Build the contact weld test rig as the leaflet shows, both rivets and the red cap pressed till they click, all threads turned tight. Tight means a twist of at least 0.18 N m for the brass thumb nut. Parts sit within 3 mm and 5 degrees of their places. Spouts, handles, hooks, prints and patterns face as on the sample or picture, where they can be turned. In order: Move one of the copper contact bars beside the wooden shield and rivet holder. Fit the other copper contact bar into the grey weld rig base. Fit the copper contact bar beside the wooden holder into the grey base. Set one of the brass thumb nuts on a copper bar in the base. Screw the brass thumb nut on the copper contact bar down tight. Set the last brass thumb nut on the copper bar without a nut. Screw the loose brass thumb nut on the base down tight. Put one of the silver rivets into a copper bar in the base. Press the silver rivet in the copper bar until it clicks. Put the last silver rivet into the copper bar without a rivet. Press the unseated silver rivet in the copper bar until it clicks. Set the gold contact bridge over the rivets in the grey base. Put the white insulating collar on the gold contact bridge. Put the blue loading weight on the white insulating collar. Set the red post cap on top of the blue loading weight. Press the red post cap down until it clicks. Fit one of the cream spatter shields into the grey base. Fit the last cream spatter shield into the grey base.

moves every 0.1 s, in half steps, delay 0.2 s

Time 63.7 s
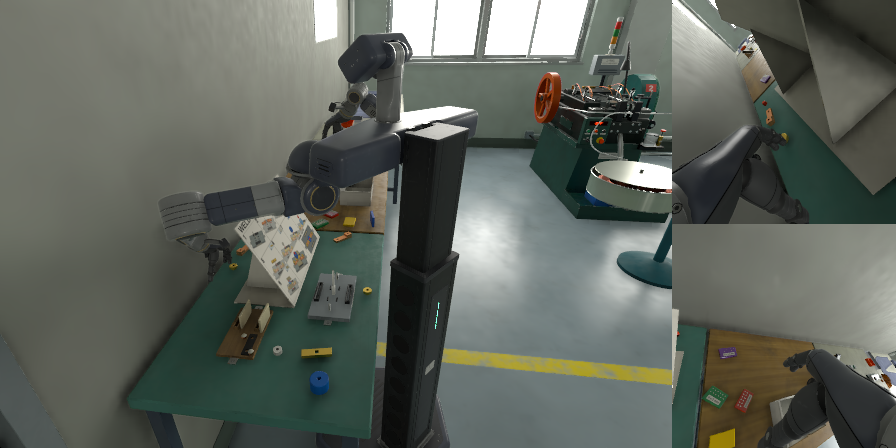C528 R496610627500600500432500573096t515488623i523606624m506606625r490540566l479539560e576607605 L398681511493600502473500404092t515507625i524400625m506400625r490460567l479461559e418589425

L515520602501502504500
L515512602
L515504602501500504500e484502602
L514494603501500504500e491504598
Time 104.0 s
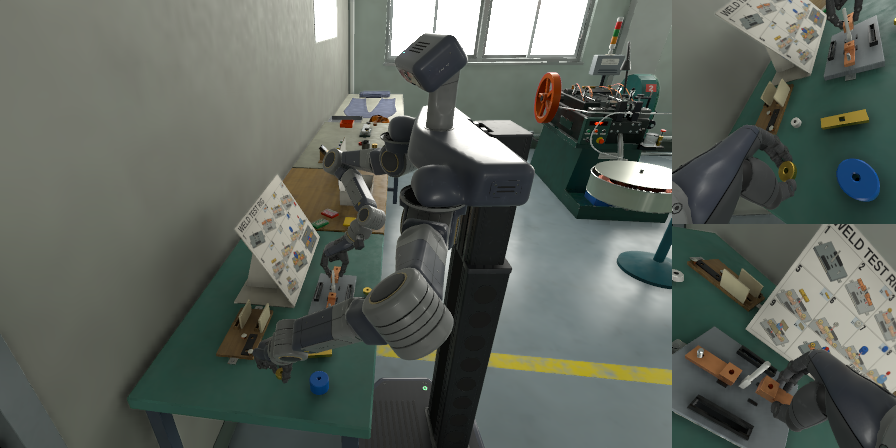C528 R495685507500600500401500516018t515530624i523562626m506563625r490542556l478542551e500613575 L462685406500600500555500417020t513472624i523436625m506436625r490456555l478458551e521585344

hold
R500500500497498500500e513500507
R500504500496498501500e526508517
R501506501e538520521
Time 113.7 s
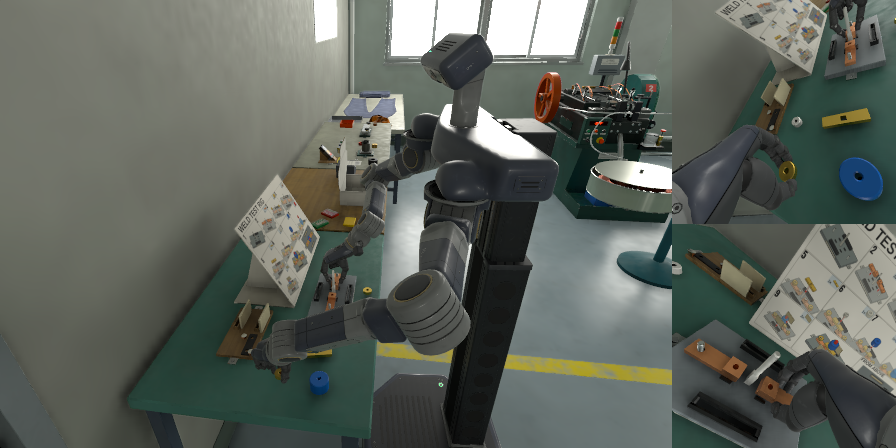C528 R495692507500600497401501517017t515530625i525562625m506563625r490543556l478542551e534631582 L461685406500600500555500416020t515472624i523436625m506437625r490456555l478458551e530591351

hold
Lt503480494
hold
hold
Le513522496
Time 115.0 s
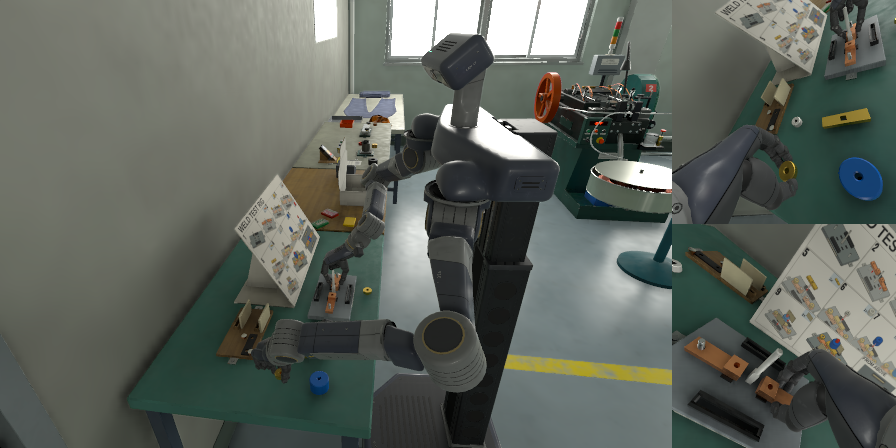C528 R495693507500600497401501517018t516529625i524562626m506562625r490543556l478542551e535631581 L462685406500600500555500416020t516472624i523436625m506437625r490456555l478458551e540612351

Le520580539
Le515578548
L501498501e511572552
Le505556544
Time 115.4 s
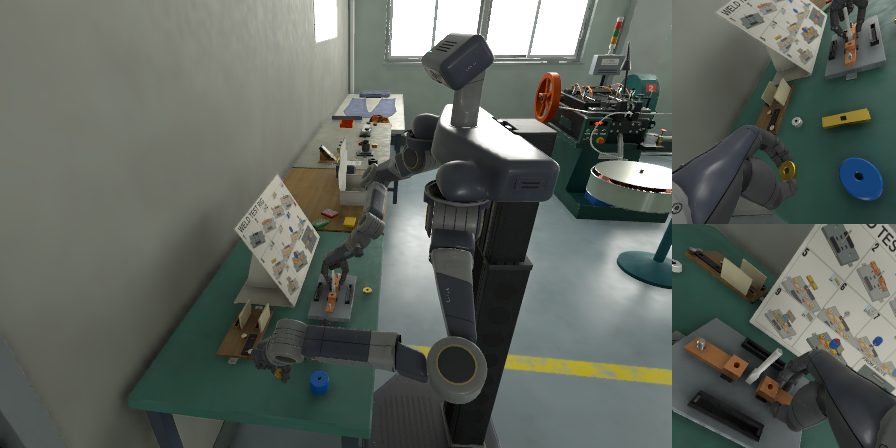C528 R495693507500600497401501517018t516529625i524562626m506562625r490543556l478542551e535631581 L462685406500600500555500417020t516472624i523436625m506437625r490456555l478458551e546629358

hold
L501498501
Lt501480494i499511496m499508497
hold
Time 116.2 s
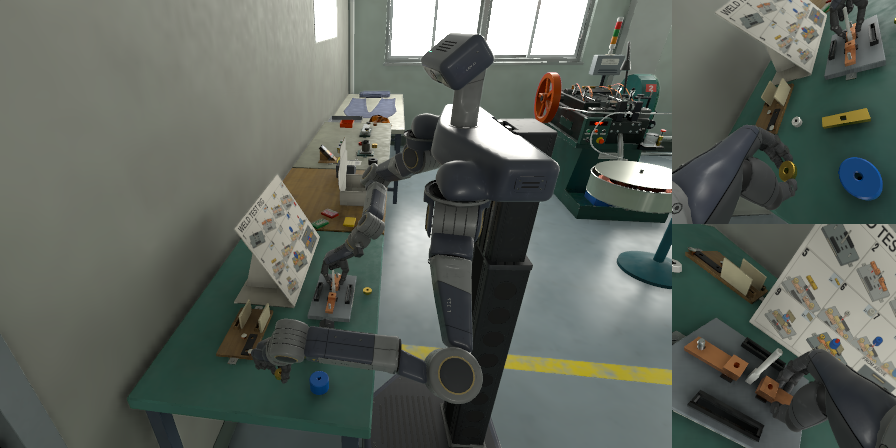C528 R495693507500600497401500517018t516529625i524562626m506562625r490543556l478542551e535631581 L462685406500600500555500416020t515472624i524437625m506437625r490456555l478458551e548641366

Rt500497500i500503500m500503500 L516490532500490500500
R503498500t500496500i500504500m500504500 L520490545500486500500
R503496500t500493500i500509500m500506500r500499502l500499501 L525488558500482500500
R501486501t500495500r500500504l501498505 L531486569500478500500
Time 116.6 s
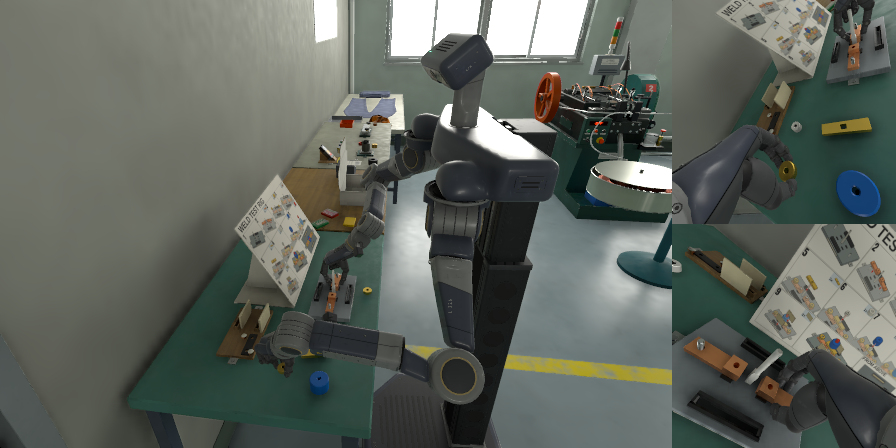C528 R495693507500600497401501517022t516527625i524564626m506565625r490543556l478542551e535631581 L463684410500600500559500419020t515472624i524437625m506437625r490456555l478458551e550642367

R501476501t500498500i500504500r500499504l500499503 L535486576500476500500
R501480501r500497504l501498503e513508498 L526490556499482501500
Rt500501500i500499500r500497504l501499504e540532494 L512496522
Re561548486
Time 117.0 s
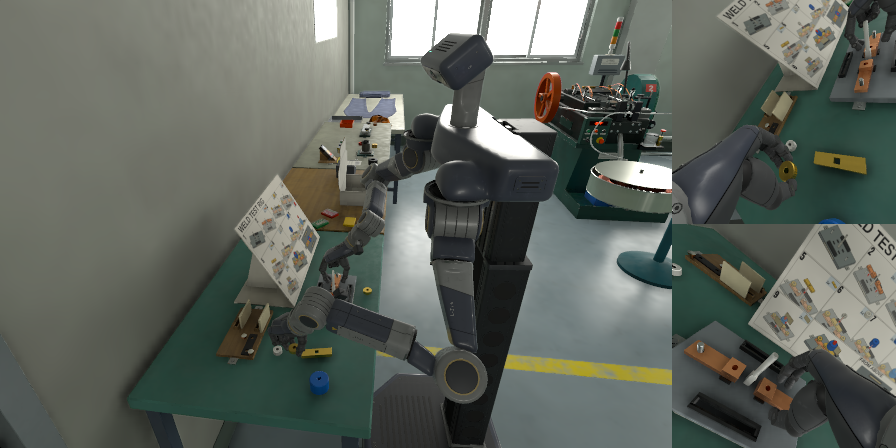C528 R495690507500600497401501517035t515522625i524572626m506570625r490543560l478540555e535631582 L469681425501600500571500430020t515472624i524437625m506437625r490456555l478458551e554648373

Rr500500502e566552481
Rr500500502l500500502e565548477
Re563544472
Rr500500502e562540468 L501498501
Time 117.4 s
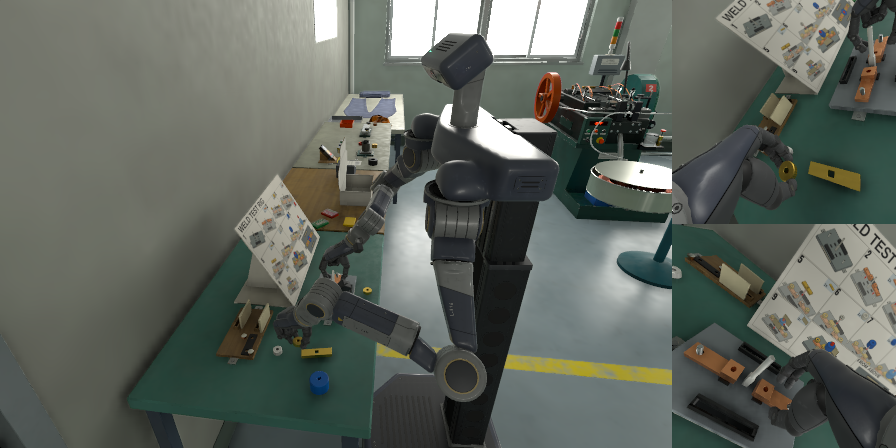C528 R495689507500600497401501517033t516522625i524571626m506570625r490540564l479539558e546640579 L471681427500600499573500432020t515472624i524437625m506437625r490456555l478458551e555649374

R501492501501498501500t499496500i500504500m500504501e555532470 L506498511500498500500
R499468510501494501500e530512490 L523494548500486500500
R492448523500486500500m500503500e507488515 L538490584500474500500
R484450543500476500500t500499500 L544488601500468500500
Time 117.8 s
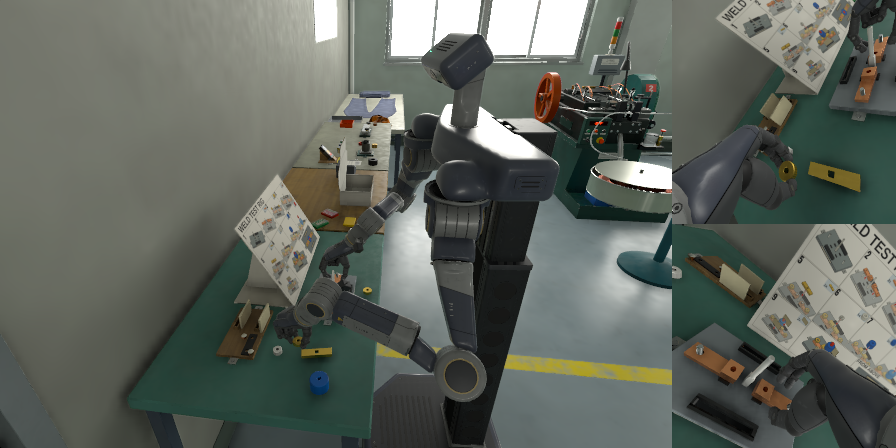C528 R495689507500600497401500516035t515522625i524572626m506571625r490540566l479539560e559648573 L471681428500600499574499432020t515472624i524437625m506437625r490456555l478458551e555649375

R478460557500468500500 L545488605500466500500
R477470561501464501500 L544490604500466500500
R477476561501464501500 L544494598499468501500
R477480561500466500500 L539500586499470501500e511528589
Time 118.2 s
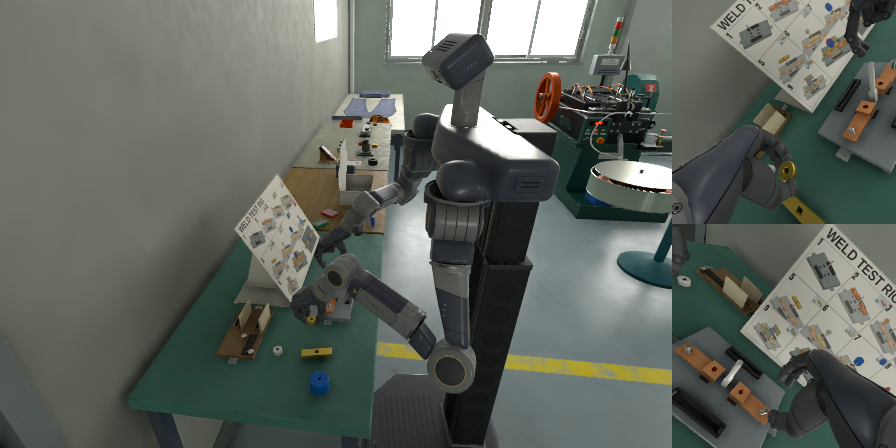C528 R491679515501600498400501500041t515519625i524575626m506574625r490540566l479539560e561641582 L480679448501600500587499450020t515472624i524437625m506437625r490456555l478458551e556658388

R478482560500466500500 L532506573501476501500e518520582
R477486558501466501500 L525514555500482500500
R478488554501466501500 L519520538499488501500
R481490546501472501500 L510522518500494500500
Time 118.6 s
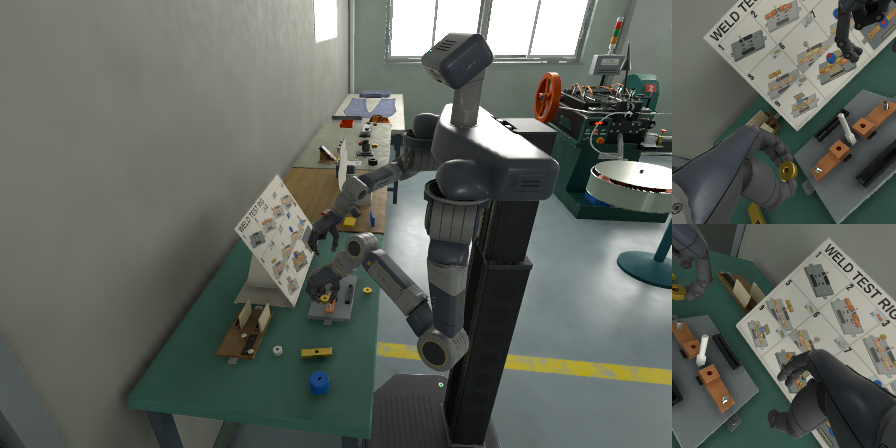C528 R486674529501600499404501473041t515519625i524575626m506574625r490540566l479539560e565621594 L488679468500600500596500470020t515472624i524437625m506437625r490456555l478458551e557664407

R486492534500478500500 L503520503
R492496523500484500500 L503514497
R493498516500488500500 L503506497
R497500509 L501502499500498500500
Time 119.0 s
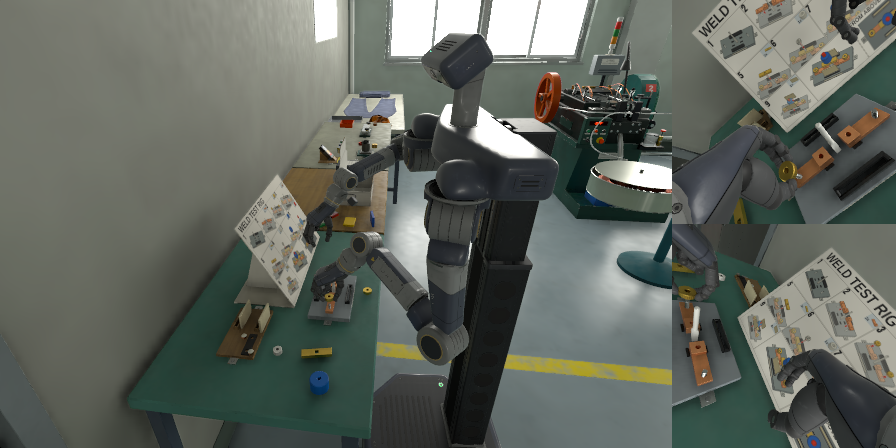C528 R481672540501600500412500453041t515519625i524575626m506574625r490540566l479539560e564604600 L490683474500600500597500476020t515472624i524437625m506437625r490456555l478458551e557664409

R500500503500498500500 L501500499
hold
hold
R503498497 Lt503480494i497511496
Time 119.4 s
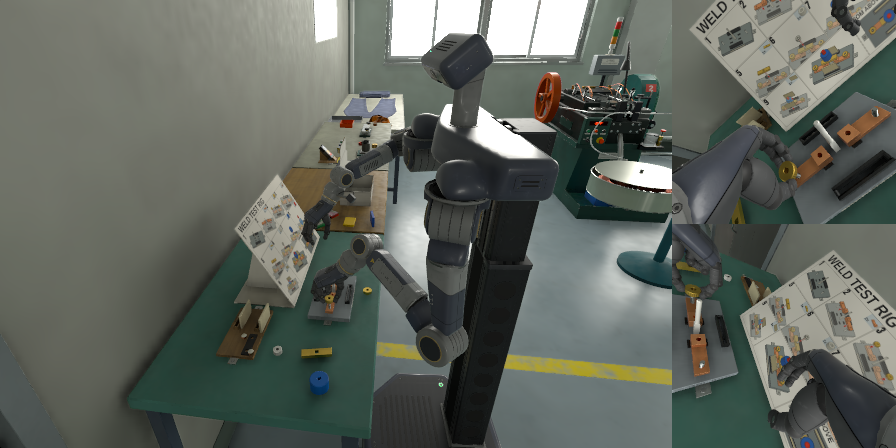C528 R480672543501600500415500448041t515519625i524575626m506574625r490540566l479539560e563602600 L490685474500600500597499477020t515472624i524437625m506437625r490456555l478458551e557664408

hold
hold
R503498497
R501496496
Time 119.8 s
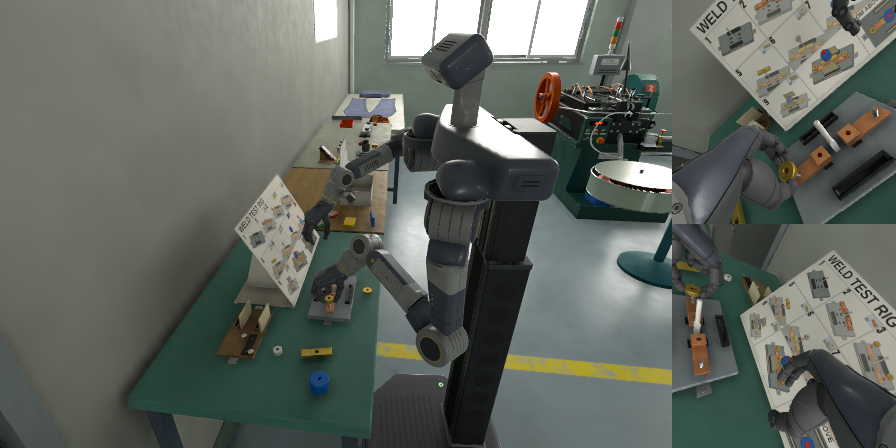C528 R480672543501600500415500448041t515519625i524575626m506574625r490540566l479539560e563602600 L490685474500600500597499477020t515472624i523436625m506437625r490456555l478458551e557664408

hold
hold
hold
L503502497501500501500
L503506497503500500500t501480494m501507497
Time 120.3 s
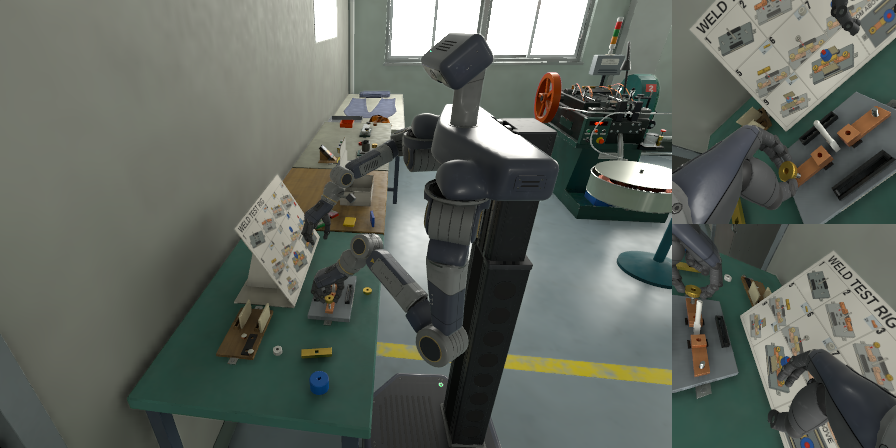C528 R480672542501600500415501448041t515519625i524575626m506574625r490540566l479539560e563602600 L490685474500600500597499477020t516472624i523436625m506437625r490456555l478458551e557664408

L503506497
L503506497
L501510499
L501512499
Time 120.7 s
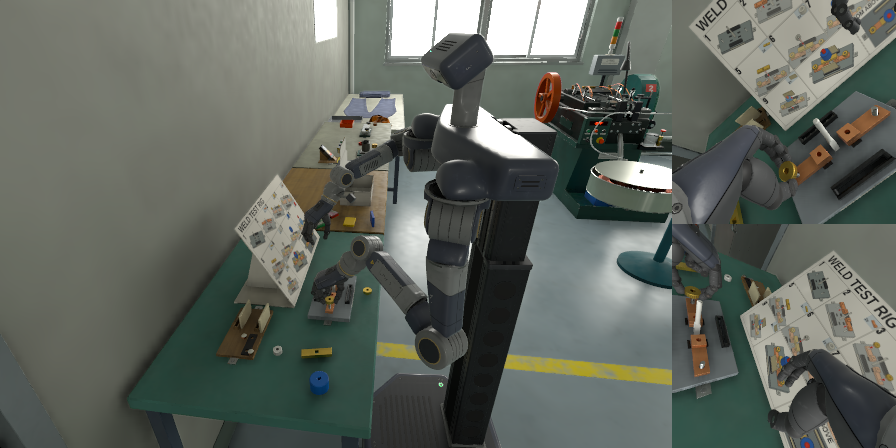C528 R480672542501600500415500448041t515519625i524575626m506574625r490540566l479539560e563602600 L490686474501600501597500477021t515472624i523436625m506437625r490456555l478458551e556664406

L503512497
L503510497500506500500
L501506499500530500500
L501502499500554500500e482484452
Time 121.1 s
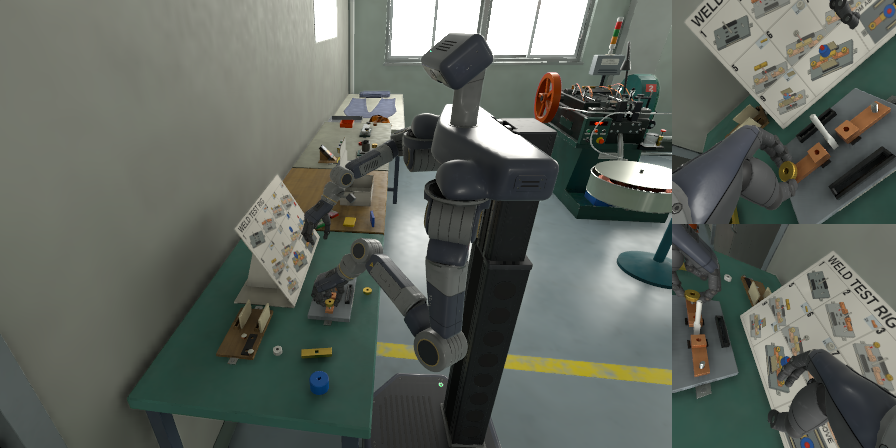C528 R480672542501600500415500448041t515519625i524575626m506574625r490540566l479539560e563602600 L490688474501600501597500477021t515472624i523436625m507437625r490456555l478458551e555663403

L501498499501556501500
L503496500503546500500
L503496500500528500500
L503496500500510500500
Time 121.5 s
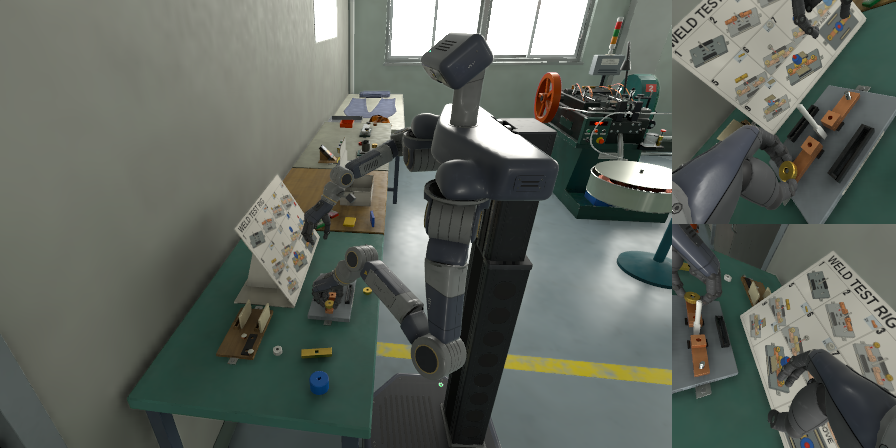C528 R480672542501600500415500448041t515519625i524575626m506574625r490540566l479539560e563602600 L490689474501600500585500448021t515472624i523436625m507436625r490456555l478458551e551660395

hold
hold
Lt500490498i500506499m500504499
Lt501500500i500501500m500501500
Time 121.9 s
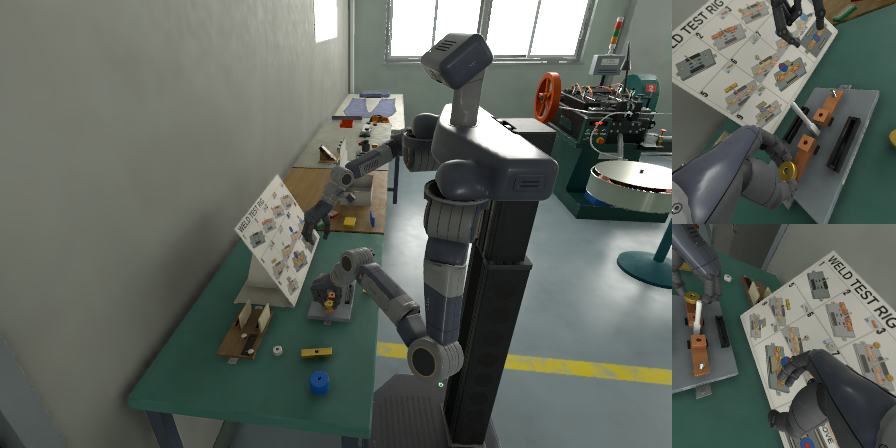C528 R480672542501600500415501448041t515519625i524575626m506574625r490540566l479539560e563602600 L490689474501600500578499438021t515472624i523436625m507436625r490456555l478458551e549659392

Lt500501500i500498500m500499500
Lt500502500i499497500m500497500
Lt500503500i499496500m500496500
Lt500508500i500492500m500491500r500501502l500501501
Lt500508500i501492500m500490500r500504504l501503503
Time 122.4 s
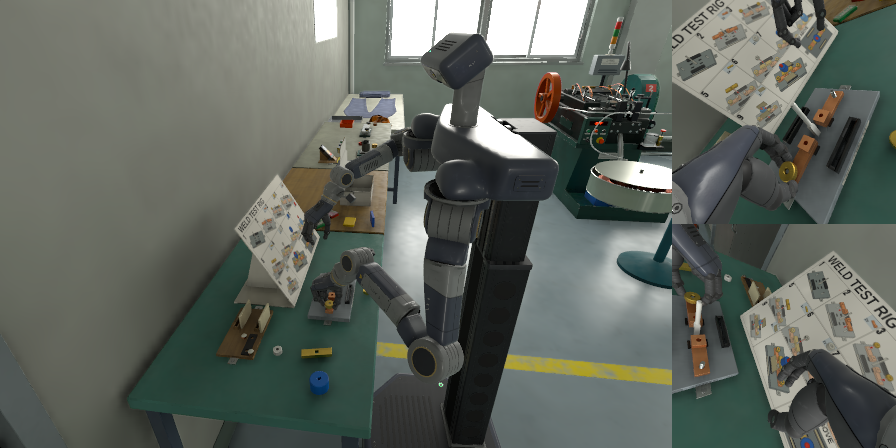C528 R480672542501600500415501448041t515519625i524575626m506574625r490540566l479539560e563602600 L490689474501600501578500438025t515474625i523434625m507435625r490456555l478458551e549659392

R501500499 Li501494500m500493500r500501505l500501504
Lr500501503l500501503
Lr500500506l500499504
Li500499500l501501504
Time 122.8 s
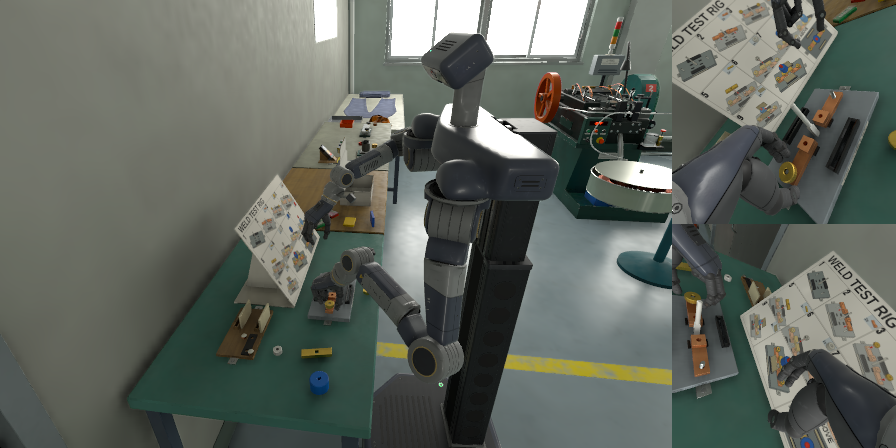C528 R480672542501600500415500448041t515519625i524575626m506574625r490540566l479539560e563602600 L490689474501600501578500438042t515482625i523425625m507424625r490459559l478460554e549659392

Lr500501504l501501504
L497500500
L490498507500500503500r500500501
L480498506
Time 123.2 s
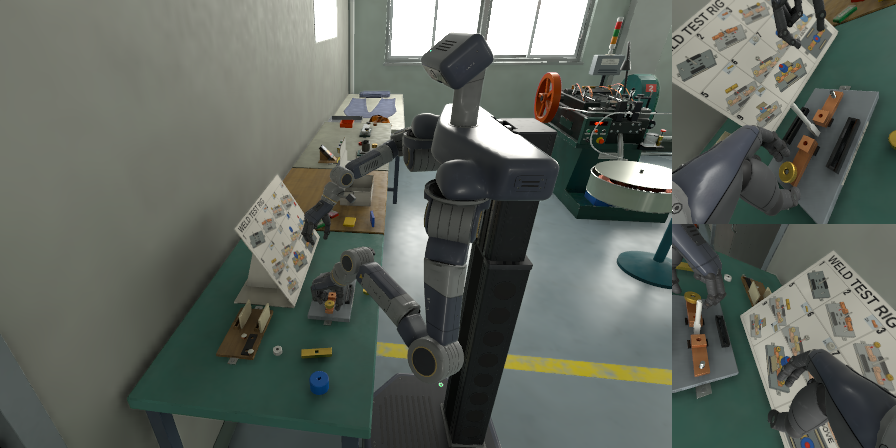C528 R480672542501600500415500448041t515519625i524575626m506574625r490540566l479539560e563602600 L490689474501600501578500438044t515483625i523424625m507424625r490460565l479461558e549659392

L472498498
L466498498501500501500t500499500
L463500509
L473500524t501493499
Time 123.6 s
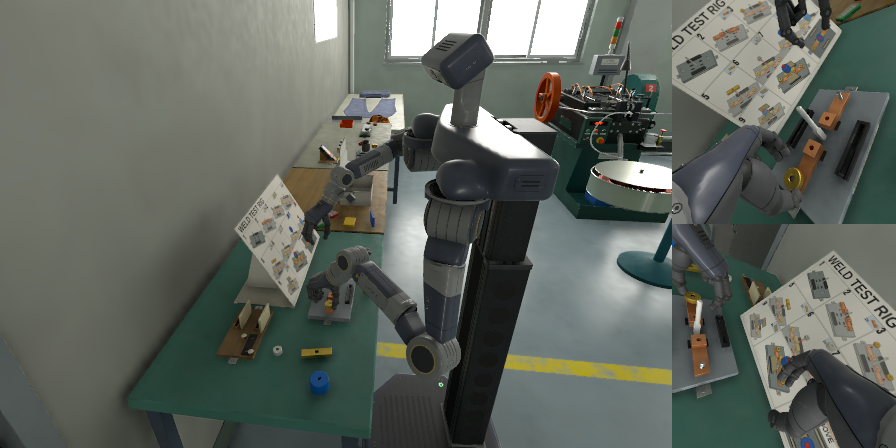C528 R480672542501600500415500448041t515519625i524575626m506574625r490540566l479539560e563602600 L486689475500600500578500438048t515487625i523424625m507424625r490460566l479461559e549660396

L488500541t503491499
L510500541t505492500
L536500526t507494500
L545500505t507499501
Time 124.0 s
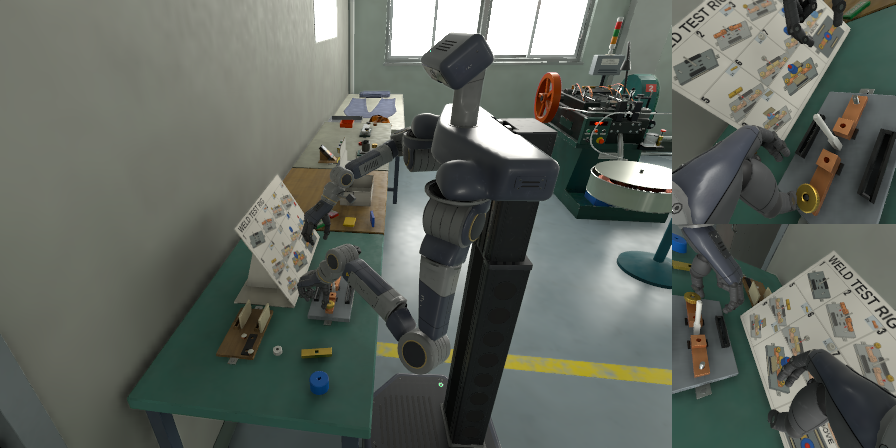C528 R480672542501600500415501448041t515519625i524575626m506574625r490540566l479539560e563602600 L480689479500600500578500438045t510484624i523424625m507424625r490460566l479461559e544661401

L541500487t505504501
L526498470t502508501
L509500459t499509501e501488453
L492502462t497509501e498490467
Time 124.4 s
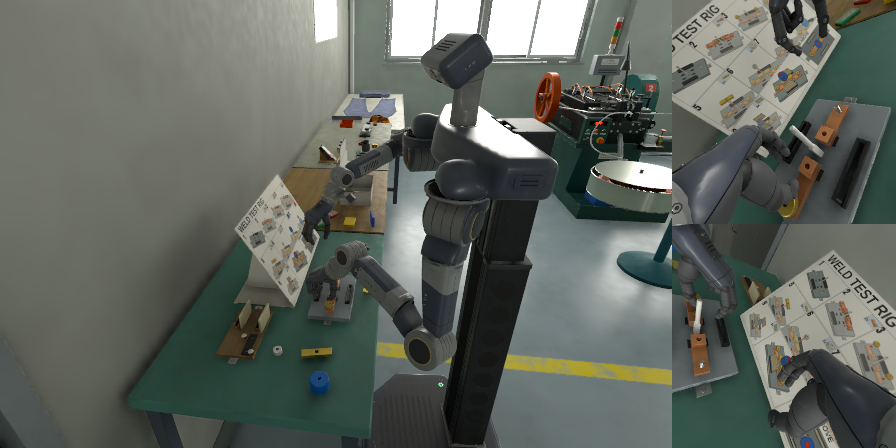C528 R480672543501600500415500448041t515519625i524575626m506574625r490540566l479539560e563602600 L487689482499600501578501438035t519474624i523424625m507424625r490460566l479461559e550663403

L474502472t494507500
L463500489t492502500
L463500509t493498500
L475500526t495493500
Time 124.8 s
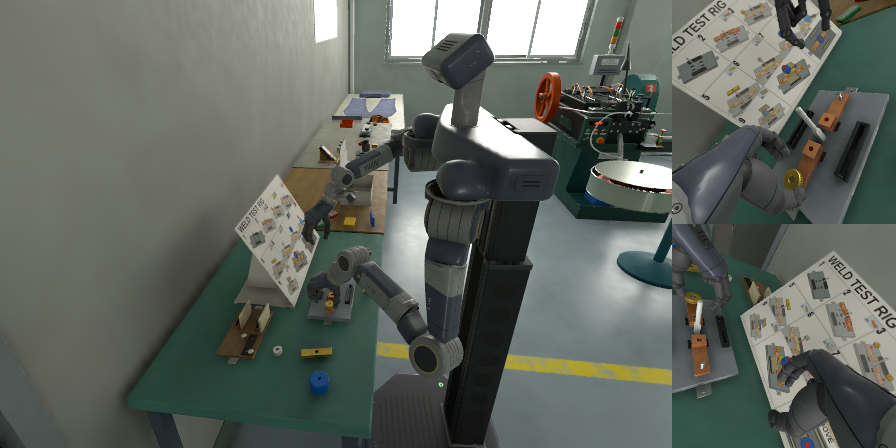C528 R480672542501600500415500448041t515519625i524575626m506574625r490540566l479539560e563602600 L486689475500600501578501438049t521488625i523424625m507424625r490460566l479461559e550661397

L488500541t499491500
L509500539t503491500
L533500526t507492500
L547500506t510496500
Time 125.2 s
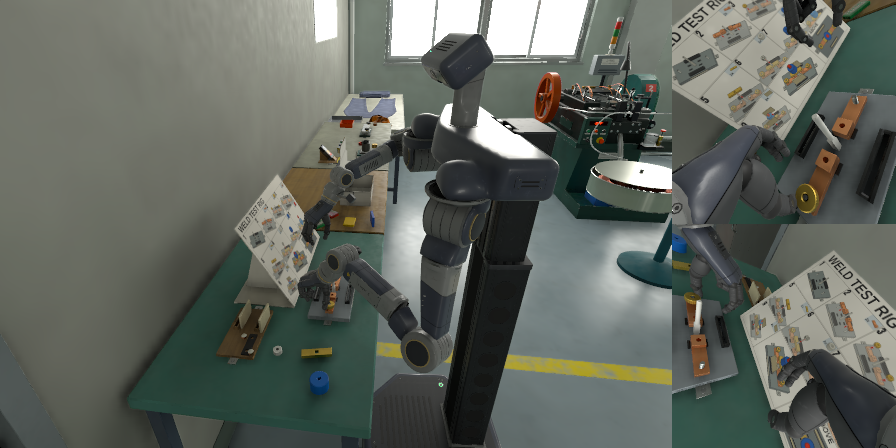C528 R480672542501600500415501448041t515519625i524575626m506574625r490540566l479539560e563602600 L480689479500600500578500438049t508487624i523424625m507424625r490460566l479461559e546662403

L544500490t510504501
L529500473t506511502
L512500459t502514502
L492502459t498513502
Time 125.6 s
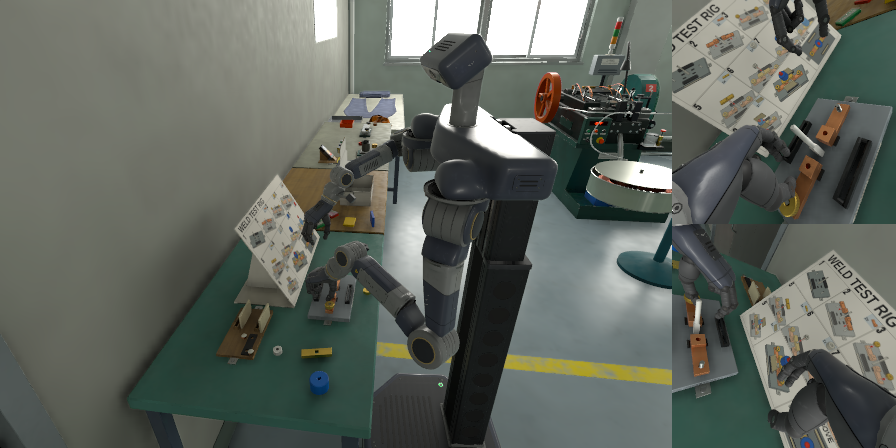C528 R480672543501600500414500448041t515519625i524575626m506574625r490540566l479539560e563602600 L487689482499600501578501437032t517470622i523424625m507424625r490460566l479461559e552664405

L473502471t494510501
L465502491t492505500
L465502510t492499500
L473500524t494494500
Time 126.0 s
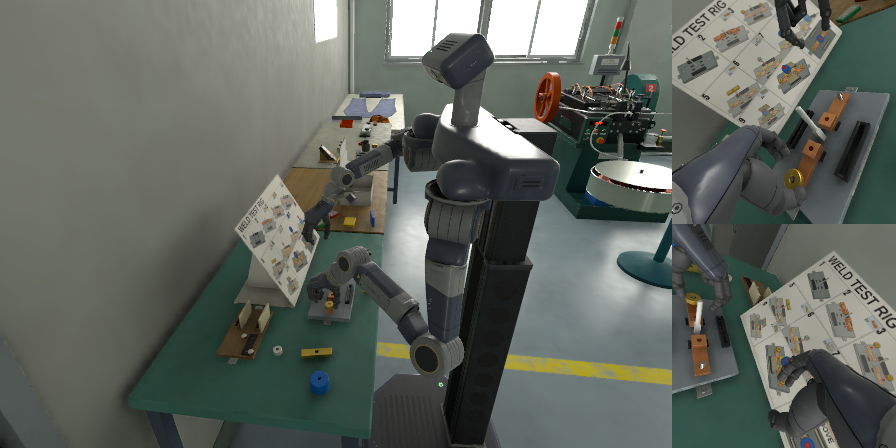C528 R480672542501600500415501448041t515519625i524575626m506574625r490540566l479539560e563602600 L486689475500600501578501438050t521488625i523424625m507424625r490460566l479461559e551661398

L488500538t498490500
L509500539t503489500
L531500525t507490500
L547500509t512493501e548510516
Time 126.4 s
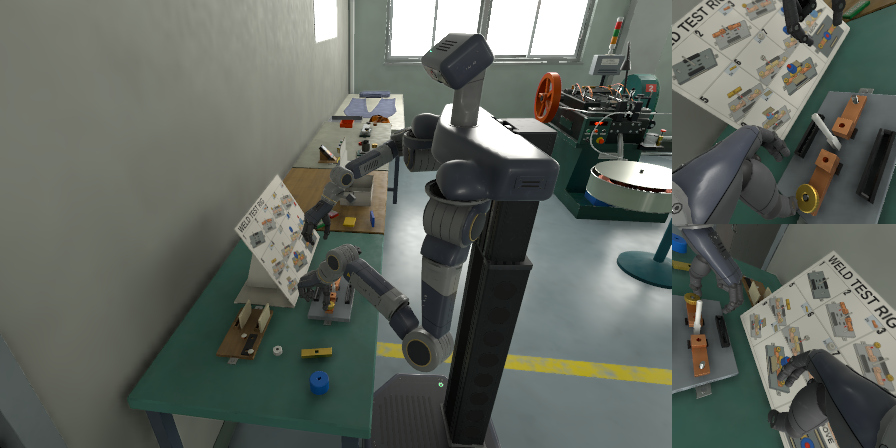C528 R480672542501600500415501448041t515519625i524575626m506574625r490540566l479539560e563602600 L480689479500600500578500438051t507490624i523424625m507424625r490460566l479461559e547663404

L545498494t514502501e532502487
L531500474t510511502e502488455
L515502459t504514502
L495502459t499514502
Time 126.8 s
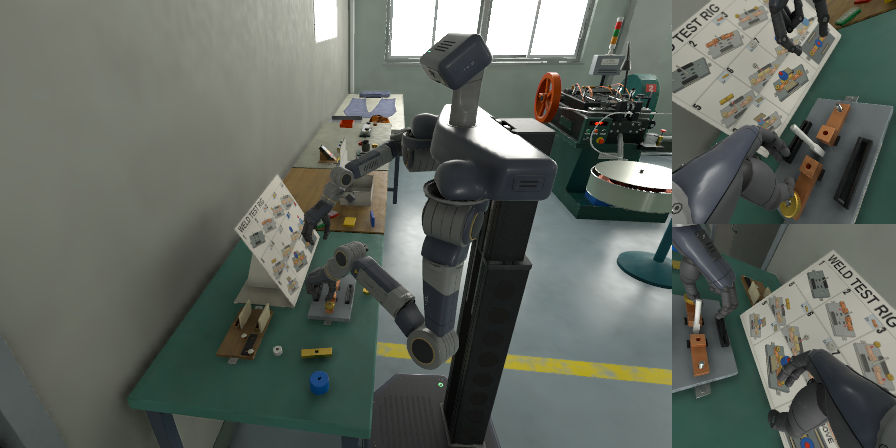C528 R480672543501600500414500448041t515519625i524575626m506574625r490540566l479539560e563602600 L486689482499600501578501437031t516469623i523424625m507424625r490460566l479461559e552663405

L476502468t494515502
L463504484t489516502
L459504496t484513501
L463506509t482506501
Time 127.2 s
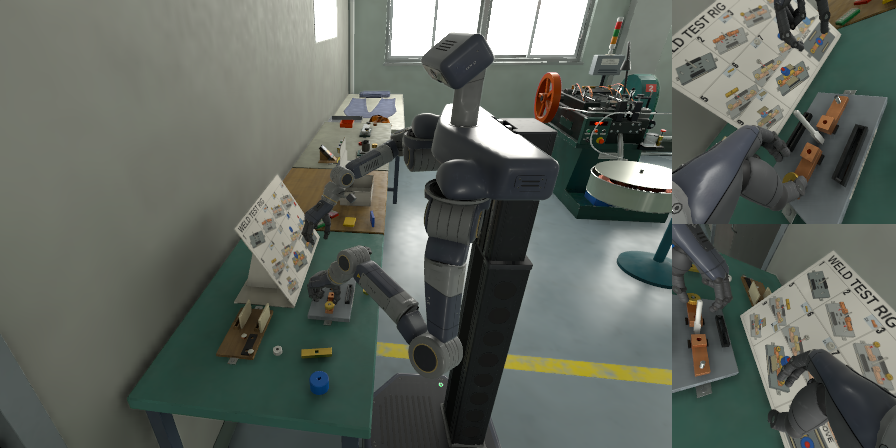C528 R480672542501600500415500448041t515519625i524575626m506574625r490540566l479539560e563602600 L487689476500600502578501438040t532479623i523424625m507424625r490460566l479461559e550661397

L473508524t477496500
L493508524t476488500
L517506514t477480500
L525504500t480476499
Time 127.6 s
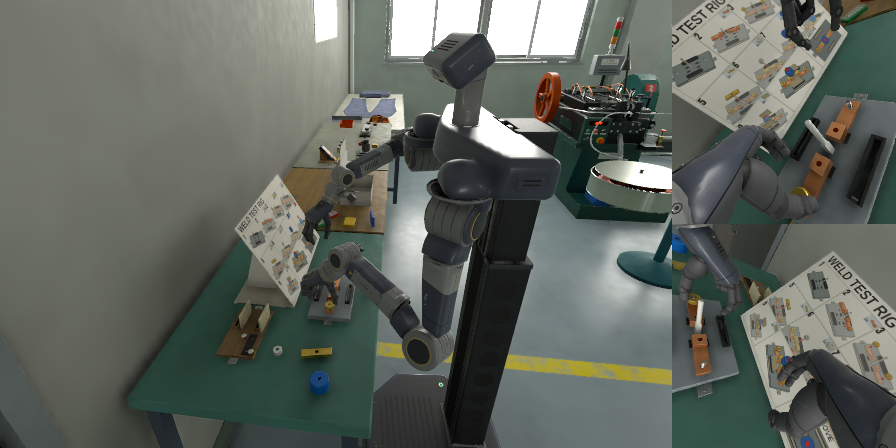C528 R481672542500600500415500448041t515519625i524575626m506574625r490540566l479539560e563602600 L482689480501600501579500438064t530503623i523424625m507424625r490460566l479461559e546662404

L524502484t484475498
L514502472t489477497
L504502459t491481497
L499502455t493489498i500498500m500498500
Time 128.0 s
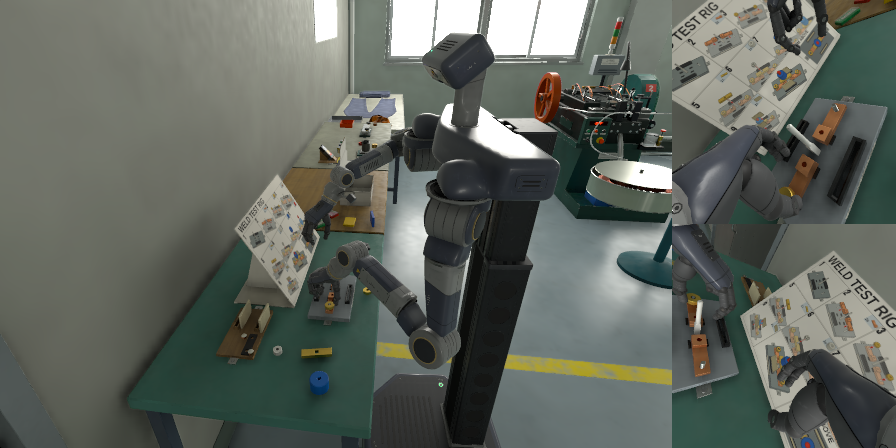C528 R480672542501600500415500448041t515519625i524575626m506574625r490540566l479539560e563602600 L488689481501600501579500438051t512489624i523424625m507424625r490460566l479461559e553664405

L505502460t492494499
L505504469t489500499
L498502482t488504500
Lt498507501
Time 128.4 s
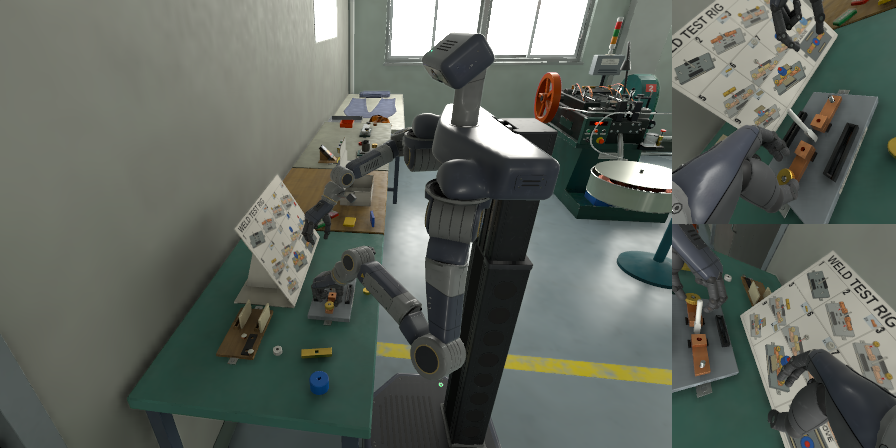C528 R480672543501600500414500448041t515519625i524575626m506574625r490540566l479539560e563602600 L491689476500600501578501438036t517473623i523422625m507422625r490460566l479461559e551660394

Lt507508502
Lt509507501
hold
hold
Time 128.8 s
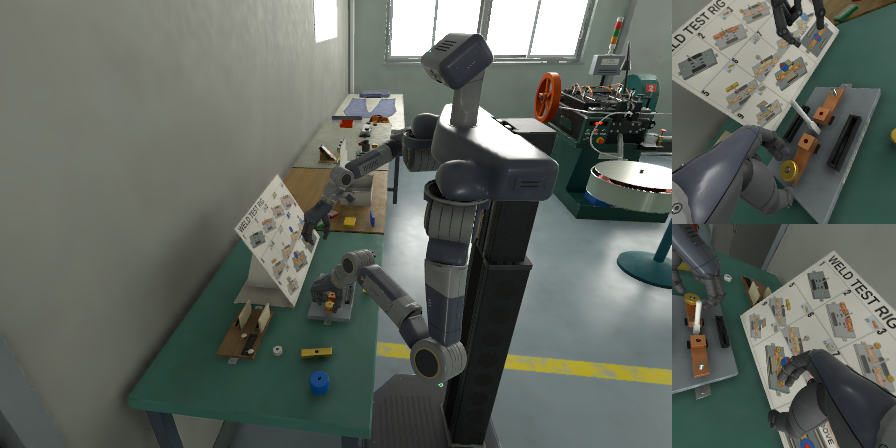C528 R480672542501600500415501448041t515519625i524575626m506574625r490540566l479539560e563602600 L490690473500600501578501438043t508480624i523422625m507422625r490460566l479461559e550659392

L503500500t501496500i500501500m499502500
L503502503499494499500t501486498i500506499m499507498r500500498l500500499
L503502503499464499500t500496500i500502500m500502500r499500500l500499500
L503500500499430499500t501487497i500508499m500507498r500500499l500500499
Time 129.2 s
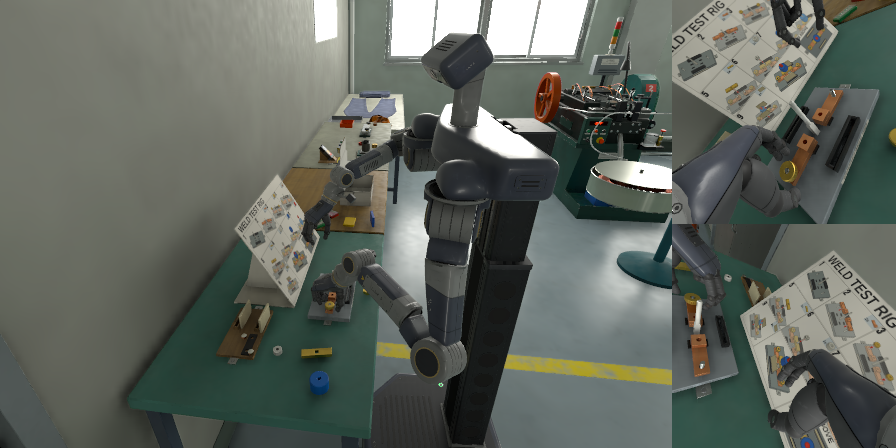C528 R480672542501600500415500448041t515519625i524575626m506574625r490540566l479539560e563602600 L490690474500600501578501438046t515483624i523422625m507422625r490460566l479461559e550659392

L501498499499416501500t500506501i500500501m500499501r500500501l500500501
L501498499499412501500t500501501i500502501m500503501
L501500499500412500500t500505501i500503500m500503501
L501500499500418500500t500502501i500505500m500505500
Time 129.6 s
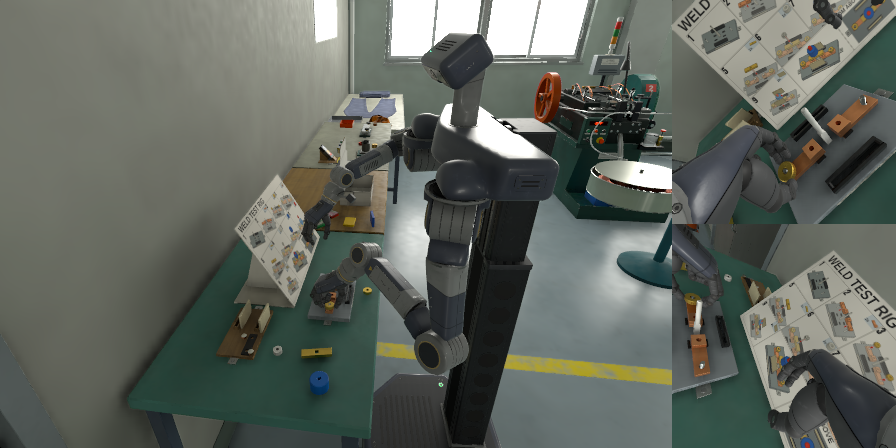C528 R480672542501600500415500448041t515519625i524575626m506574625r490540566l479539560e563602600 L491690474500600500597500476030t515473623i523428625m506428624r490460565l479461559e555663404

L503498497499450501500i500505500m500505500
L503500497499482501500t500501500i500504500m500505500
Li500505500m500500499
L503500497500506500500i500505500m500499500
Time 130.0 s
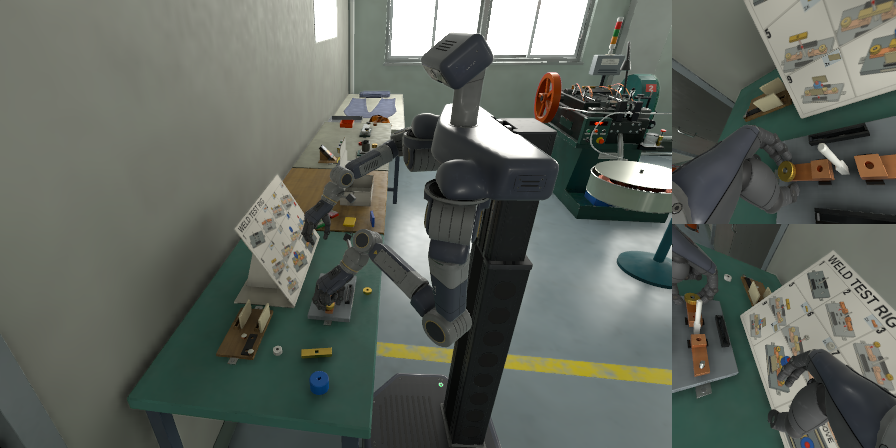C528 R480672543501600500415500448041t515519625i524575626m506574625r490540566l479539560e563602600 L491690474500600500595500530032t515479625i524432625m506431626r490460566l478461560e564665425

R503498497 L503500497500540500500t500498500i500501500m500502500
L503500500500576500500t500490499i499504499m500506499r500500499l500500499e456498393
L503500500500592500500t501479495i499509497m500511496r500500497l501500497
L503500497501592499500t503471490i498514495m499515494
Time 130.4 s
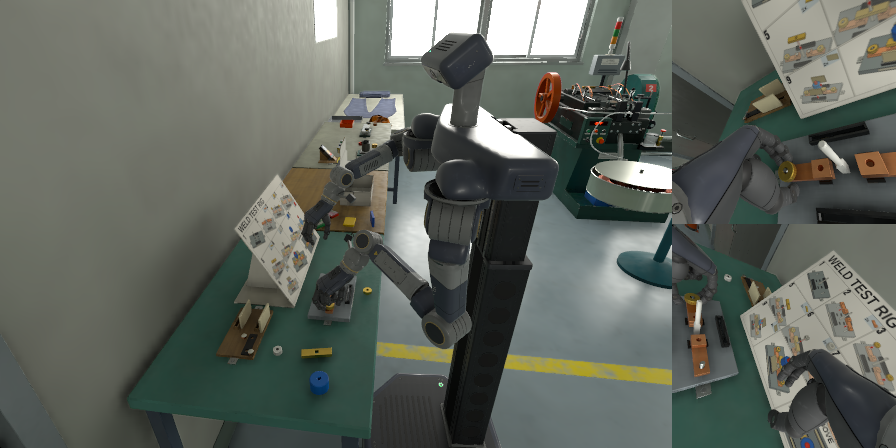C528 R480672542501600500415500448041t515519625i524575626m506574625r490540566l479539560e563602600 L490690474500600500598500520030t515478624i524434626m506432626r490460566l478461560e562665419

L503498500501594499500t502473490i498515495m499514494r500500497l501499497
L504498501501594499500t499472489i498517494m500515494r500500497l501500497
L507500501501594499500t496473490i498518494m501513495r500500497l500500498
L507500501501594499500t493473490r500500497l500500498
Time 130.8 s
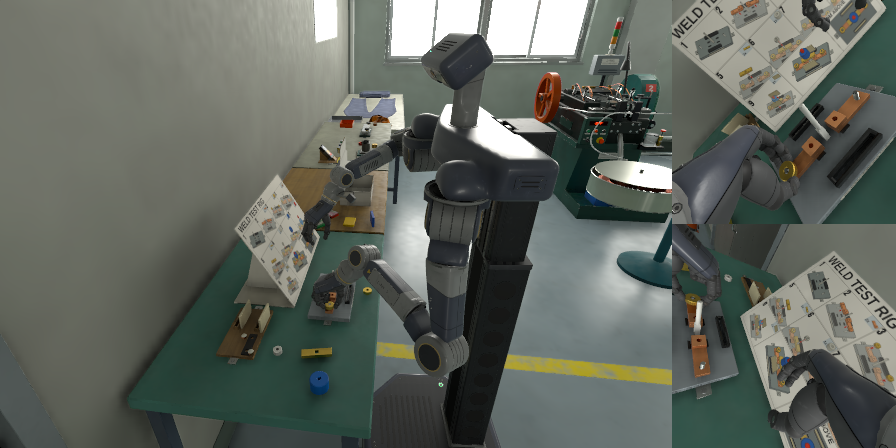C528 R480672542501600500415501448041t515519625i524575626m506574625r490540566l479539560e563602600 L490690473500600499588500452019t520471623i523436625m505438624r490460563l479461557e553661397

L507500501501596499500r500500497l500500498e409450450
L510500501501596499500t488474489l500499498
L510498501501596499500t485474489m500510495r500499498l500499498
L511498503500598497500
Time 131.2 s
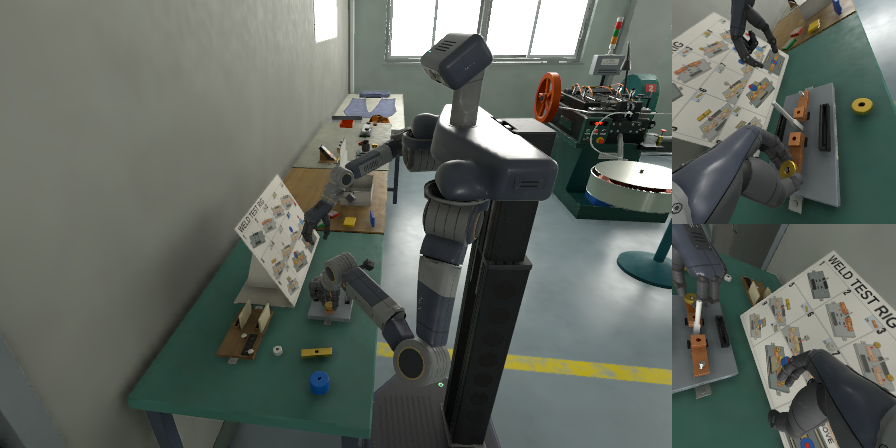C528 R480672542501600500415501448041t515519625i524575626m506574625r490540566l479539560e563602600 L490690474500600499537499407017t527469623i523436625m506440624r491460559l479460554e538652384

L513498501500598497500t481474489i498519493m500507497l500499499
L513498498500592497500t478474489m501505498r499499499l500499499
L514496497500560497500
Li499521492m501502498r499499499
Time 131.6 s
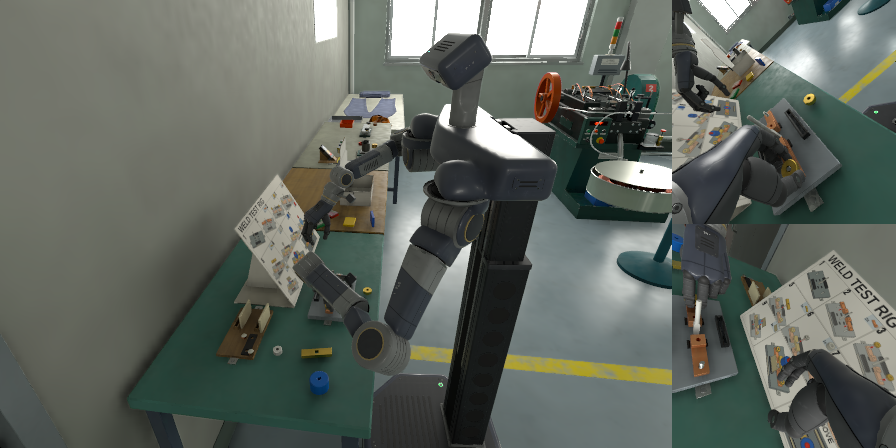C528 R480672542501600500415501448041t515519625i524575626m506574625r490540566l479539560e564602600 L489690474499600500468500405013t531468622i522435626m505445623r491459557l478459552e517641384

hold
L514496494499506499500
hold
Lt482483494i498515495m501500499r500499500
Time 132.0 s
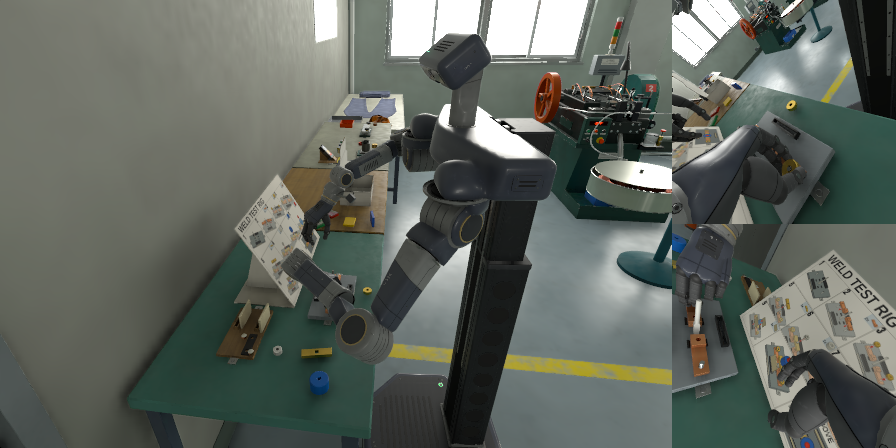C528 R480672542501600500415501448041t515519625i524575626m506574625r490540566l479539560e564602600 L489690475499600501447500415009t534465622i524435626m505447623r490458556l478458551e511639387

Lt495495499i499505499
L514496494499504499500t500501500i500499500m500499500r500501500
L514496494497498497500t499502500i500498500m500497500r500501500
L514498494497492497500t497504501i500497500m500495501
L516498496500486497500t497505501i500496500m500494501
L516498496500474497500t489515503i500491500m500480502r500501504l500500503
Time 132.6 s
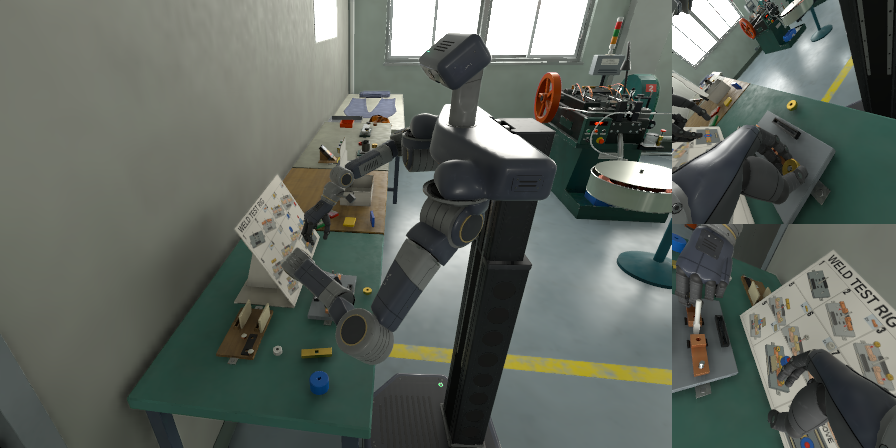C528 R480672542501600500415501448041t515519625i524575626m506574625r490540566l479539560e564602600 L489690475499600501448500415011t537466621i524433626m504447623r490459556l478458551e511639387

L516500496497442497500t483516502i500494499m501476501l500501503
L517500497497412497500t485509501m501475501r500501507l501502506
L506502497500396500500t490502501m502493501
L501502499500394500500t495499500m501502501r500500504l500500503
